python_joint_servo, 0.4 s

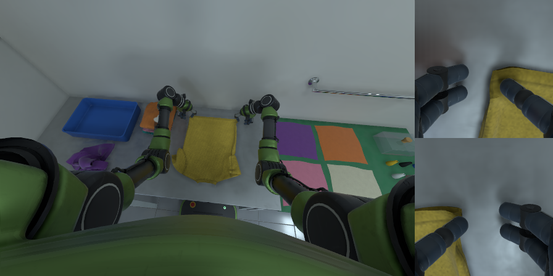R joints 4 22 80 45 -91 95, 641 -170 25, 14 8 -99, -11 -99 -10, 30, tips 0 -24 145, 12 23 146, -12 23 146. L joints 4 24 77 43 -92 93, 649 181 24, 14 -4 -99, 8 -100 5, 31, tips 0 25 145, 12 -23 147, -12 -23 146. Torso joints 598. Base. Head 5 62. Camera 99 6 784, 46 4 -88, 9 -100 0
right.servo_j([0.072, 0.388, 1.389, 0.788, -1.583, 1.660])
right.gripper.move(0.030)
right.move_thumb(0.000, -0.024, 0.145)
right.move_index(0.012, 0.023, 0.146)
right.move_middle(-0.012, 0.023, 0.146)
left.servo_j([0.075, 0.420, 1.350, 0.750, -1.608, 1.620])
left.gripper.move(0.031)
left.move_thumb(0.000, 0.025, 0.145)
left.move_index(0.012, -0.023, 0.147)
left.move_middle(-0.012, -0.023, 0.146)
torso.move(0.598)
base.move(0.000, 0.000, 0.000)
head.move(0.089, 1.083)

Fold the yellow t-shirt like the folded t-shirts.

right.servo_j([0.078, 0.389, 1.480, 0.792, -1.651, 1.721])
right.move_index(0.012, 0.024, 0.146)
right.move_middle(-0.012, 0.024, 0.146)
left.servo_j([0.073, 0.420, 1.441, 0.753, -1.672, 1.684])
left.move_thumb(0.000, 0.025, 0.146)
left.move_middle(-0.012, -0.024, 0.147)
